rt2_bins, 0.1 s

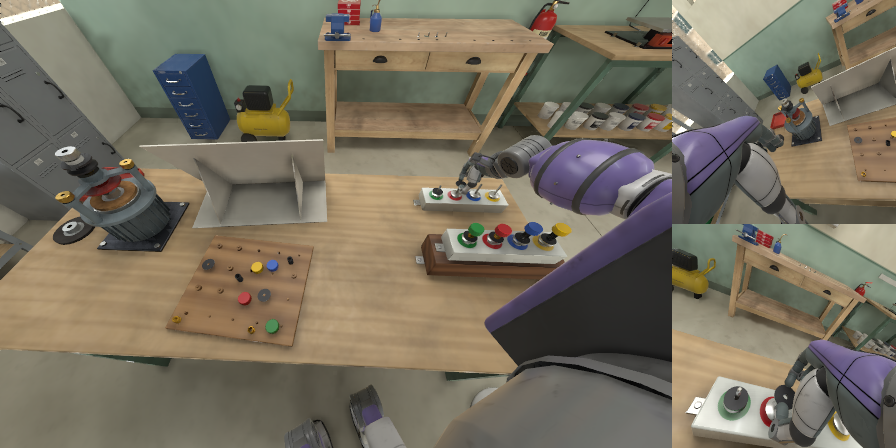R 457 -590 83, 11 12 -99, 75 -66 0, 14, tips 17 26 107, 17 66 108, 6 44 65, -11 42 58. L 339 382 429, 0 0 -100, -100 0 0, 96, tips 15 12 123, 21 -106 124, 4 -106 125, -12 -107 122. Base. Head -24 53. Camera 146 -30 567, 55 -25 -80, -41 -91 0

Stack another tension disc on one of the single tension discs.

0 128 128 127 128 128 128 255 128 128 128 128 128 128 128 128 128 128 128 128 128 128 128 128 128 128 0 128 128 128 128 128 128 128 128 128 128 128 128 128 128 128 128 128
